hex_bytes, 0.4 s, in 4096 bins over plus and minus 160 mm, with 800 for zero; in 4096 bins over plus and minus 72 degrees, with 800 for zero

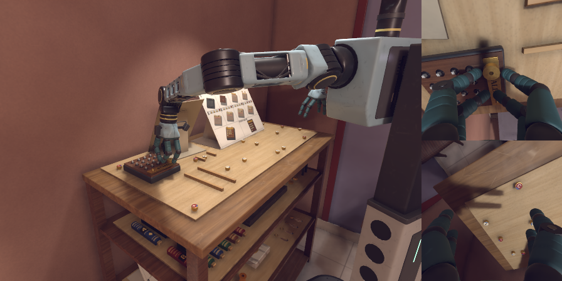R 528 283 1262, -6 99 14, -91 0 -42, 112, tips 19 -66 131, 19 66 131, -19 66 131, -19 -66 131. L -160 351 814, -10 99 -10, 67 -1 -74, 28, tips 19 22 131, 19 -23 131, -19 -10 127, -19 10 127. Base. Camera 418, 0 33 95, 100 0 0

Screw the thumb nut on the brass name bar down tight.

80080080080080080000080080080080080080080080080080080080084289B7F475480133AC147FF7FE80080081380180077D82A80088582B800800800
